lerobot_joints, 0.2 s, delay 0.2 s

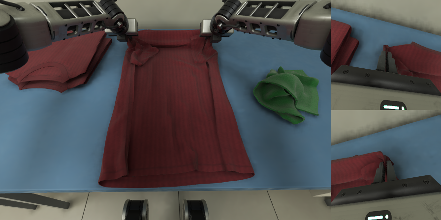R joints 92 19 -111 50 -112 37 50, 751 -183 851, 75 0 -66, 0 -100 0, 8. L joints 91 14 -108 45 -111 38 48, 757 157 851, 75 -1 -66, -1 -100 1, 4. Torso joints 290. Base. Head 0 52. Camera 115 0 1157, 62 0 -79, 0 -100 0
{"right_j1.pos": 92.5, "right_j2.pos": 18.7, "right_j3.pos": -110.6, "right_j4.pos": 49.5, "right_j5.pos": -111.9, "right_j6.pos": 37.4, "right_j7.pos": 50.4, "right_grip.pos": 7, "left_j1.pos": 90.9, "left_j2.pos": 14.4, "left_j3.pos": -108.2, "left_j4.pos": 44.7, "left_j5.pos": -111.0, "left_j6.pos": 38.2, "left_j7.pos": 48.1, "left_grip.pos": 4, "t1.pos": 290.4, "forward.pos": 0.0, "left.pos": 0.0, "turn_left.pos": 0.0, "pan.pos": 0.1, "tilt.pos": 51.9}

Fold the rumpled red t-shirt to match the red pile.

{"right_j1.pos": 91.0, "right_j2.pos": 17.0, "right_j3.pos": -110.0, "right_j4.pos": 47.4, "right_j5.pos": -110.6, "right_j6.pos": 37.2, "right_j7.pos": 48.3, "right_grip.pos": 4, "left_j1.pos": 89.2, "left_j2.pos": 12.7, "left_j3.pos": -107.8, "left_j4.pos": 42.0, "left_j5.pos": -110.0, "left_j6.pos": 37.5, "left_j7.pos": 45.7, "left_grip.pos": 0, "t1.pos": 290.5, "forward.pos": 0.0, "left.pos": 0.0, "turn_left.pos": 0.0, "pan.pos": 0.1, "tilt.pos": 51.9}
